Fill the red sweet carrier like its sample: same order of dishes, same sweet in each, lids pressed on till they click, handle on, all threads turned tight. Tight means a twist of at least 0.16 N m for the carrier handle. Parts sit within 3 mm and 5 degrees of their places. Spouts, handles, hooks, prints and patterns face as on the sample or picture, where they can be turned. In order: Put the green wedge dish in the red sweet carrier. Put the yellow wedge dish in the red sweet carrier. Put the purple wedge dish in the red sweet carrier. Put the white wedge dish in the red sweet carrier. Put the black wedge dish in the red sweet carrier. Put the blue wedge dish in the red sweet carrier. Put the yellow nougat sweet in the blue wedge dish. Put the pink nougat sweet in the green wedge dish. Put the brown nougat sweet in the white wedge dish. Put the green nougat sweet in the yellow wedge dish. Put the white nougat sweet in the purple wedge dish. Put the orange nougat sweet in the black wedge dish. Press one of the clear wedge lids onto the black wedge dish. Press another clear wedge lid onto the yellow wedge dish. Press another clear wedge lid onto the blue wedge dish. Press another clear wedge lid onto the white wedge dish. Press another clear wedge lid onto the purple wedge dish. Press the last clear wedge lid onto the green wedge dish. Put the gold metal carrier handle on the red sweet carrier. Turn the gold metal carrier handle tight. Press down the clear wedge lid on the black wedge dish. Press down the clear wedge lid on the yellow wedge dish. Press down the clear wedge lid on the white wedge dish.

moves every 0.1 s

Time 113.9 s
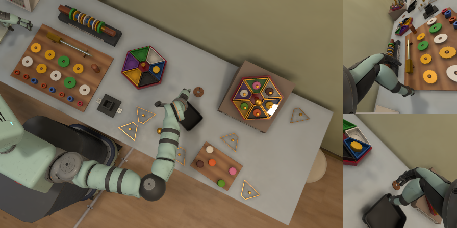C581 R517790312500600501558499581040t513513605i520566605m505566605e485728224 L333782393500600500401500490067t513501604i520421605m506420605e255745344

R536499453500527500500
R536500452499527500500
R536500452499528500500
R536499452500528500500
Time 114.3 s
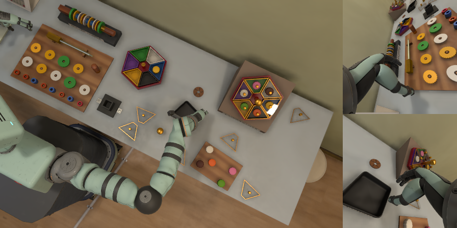C581 R532791291500600500587500550040t513513605i520566605m505566605e482726214 L333782393500600500401500490067t513501604i520421605m506420605e255745344

R536499452500528500500
R536500452499528500500
R536499453499528500500
R537499452500528500500
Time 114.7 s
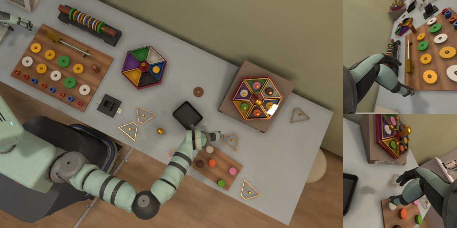C581 R548790270500600500600500509040t513513605i520566605m505566605e480726210 L333782393500600500401500490067t513501604i520421605m506420605e255745344

R537500452500528500500
R536500452500528500500
R536500453499528499500
R536501453499528499500
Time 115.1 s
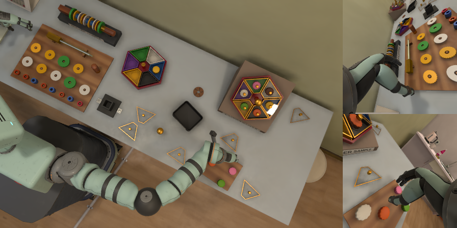C581 R564790248500600500594500466040t513513605i520566605m505566605e482727212 L333782393500600500401500490067t513501604i520421605m506420605e255745344

R535503455500527500500
R529514463500522500500e512516532
R521524472499516500500
R513522486499508499500
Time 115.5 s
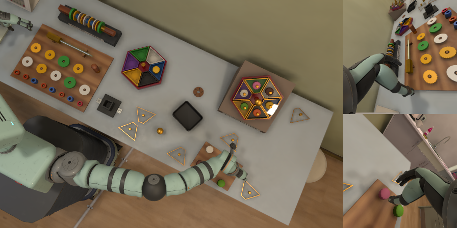C581 R575797233500600500580500440040t513513605i520566605m505566605e486734223 L333782393500600500401500490067t513501604i520421605m506420605e255745344

R505519496500503499500
R500510499
R499503499
hold
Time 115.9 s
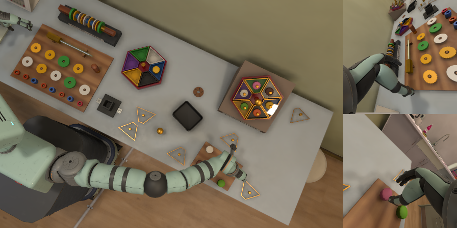C581 R575801233500600500579500439040t513513605i520566605m505566605e487737225 L333782393500600500401500490067t513501604i520421605m506420605e255745344

hold
hold
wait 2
R500500500
hold
